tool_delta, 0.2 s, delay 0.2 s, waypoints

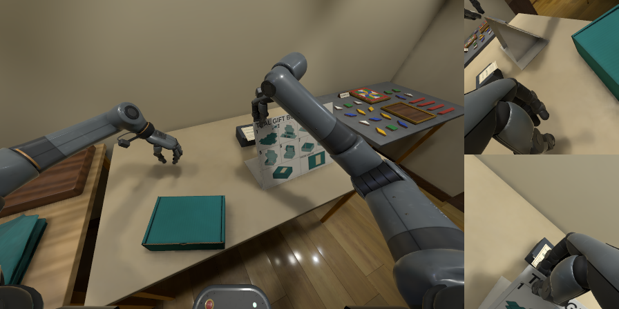R 109 341 514, 7 99 -13, -40 15 91, 0, tips 17 39 124, 24 55 125, 6 55 125, -13 56 122. L -258 466 433, -14 99 -2, -97 -14 -20, 22, tips 17 -28 124, 25 -66 124, 6 -66 124, -14 -66 121. Base. Head 0 45. Camera 1379, 0 71 71, 100 0 0

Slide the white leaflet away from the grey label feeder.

R479497501500500500500t501510497i500495498m500498499r500496499 L500500501500500500501t500500500i500500500m500500500r500500500 B500500500
